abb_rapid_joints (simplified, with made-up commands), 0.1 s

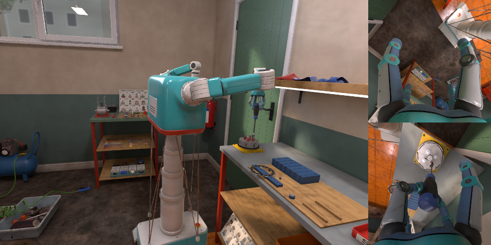R joints 96 36 -72 74 -82 100 -95, 516 -120 282, -2 -8 -100, 89 -45 1, 25, tips 0 -20 122, 75 0 122, 0 18 123, -85 0 118. L joints 52 93 -20 129 -65 106 -34, 299 363 330, 0 0 -100, 0 -100 0, 126, tips 0 73 123, 73 0 123, 0 -73 123, -73 0 123. Torso joints 469. Base. Camera -366 -1096 482, 36 90 -24, 93 -36 3
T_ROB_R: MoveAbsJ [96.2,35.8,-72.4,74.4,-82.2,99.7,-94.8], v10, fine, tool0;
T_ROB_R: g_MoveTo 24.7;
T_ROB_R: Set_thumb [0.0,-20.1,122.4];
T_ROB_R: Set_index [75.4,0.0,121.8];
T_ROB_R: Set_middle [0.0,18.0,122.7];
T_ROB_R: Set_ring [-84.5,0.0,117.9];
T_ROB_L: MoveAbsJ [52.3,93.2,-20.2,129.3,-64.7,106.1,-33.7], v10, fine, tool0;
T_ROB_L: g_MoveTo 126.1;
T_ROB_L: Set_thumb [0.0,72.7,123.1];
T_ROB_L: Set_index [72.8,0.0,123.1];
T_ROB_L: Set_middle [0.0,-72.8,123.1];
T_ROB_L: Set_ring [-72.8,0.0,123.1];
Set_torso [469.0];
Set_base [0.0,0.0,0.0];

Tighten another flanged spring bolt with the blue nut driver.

T_ROB_R: MoveAbsJ [96.0,35.8,-72.4,74.5,-82.5,99.5,-97.0], v20, fine, tool0;
T_ROB_R: g_MoveTo 9.7;
T_ROB_R: Set_thumb [0.0,10.2,102.2];
T_ROB_R: Set_index [75.5,0.0,121.7];
T_ROB_R: Set_middle [0.0,-25.7,80.0];
T_ROB_R: Set_ring [-84.7,0.0,117.9];
